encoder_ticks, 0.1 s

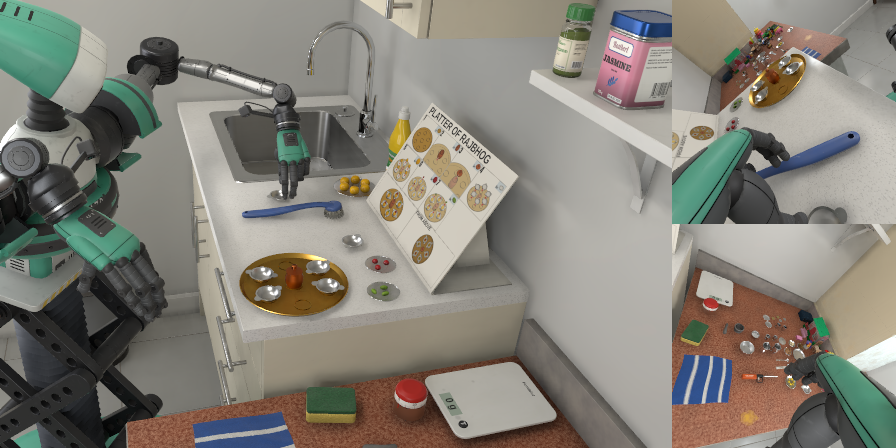R joints 101 91 -55 130 -88 91 -141, 382 -317 249, 0 0 -100, 100 0 0, 96, tips 15 -12 123, 21 106 124, 4 106 125, -13 107 122, -28 104 102. L joints 63 110 -65 108 133 -63 -70, 357 435 62, 0 0 -100, -52 86 0, 62, tips 16 -8 124, 24 -85 126, 6 -85 126, -10 -40 66, -21 -39 59. Torso joints 249. Base. Camera 847 -973 813, -21 84 -50, 96 28 6
3194,3087,1417,3523,1041,3080,439,96,15,-12,123,21,106,124,4,106,125,-13,107,122,-28,104,102,2770,3295,1309,3281,3563,1327,1254,62,16,-8,124,24,-85,126,6,-85,126,-10,-40,66,-21,-39,59,249,0,0,2048

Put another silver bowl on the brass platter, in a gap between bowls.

3194,3086,1416,3523,1040,3080,439,96,15,-12,123,21,106,124,4,106,125,-13,107,122,-28,104,102,2772,3335,1262,3253,3596,1323,1190,62,16,-8,124,24,-85,126,6,-85,126,-10,-40,65,-21,-39,59,249,0,0,2048
